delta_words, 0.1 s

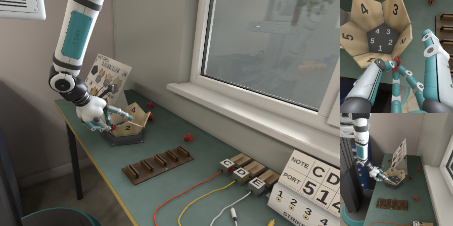R -215 377 711, 35 83 44, -10 50 -86, 6, tips 0 -13 147, 89 -29 145, 7 8 146, -6 7 145, -89 -29 145. Base. Camera 486, 3 40 92, 100 -7 0

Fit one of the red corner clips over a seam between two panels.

R right 2 away 2 tipnear 1 ccw 1 tipleft 2 close 1t500523485i499500500m489480485r509483488l501500500 B500500500
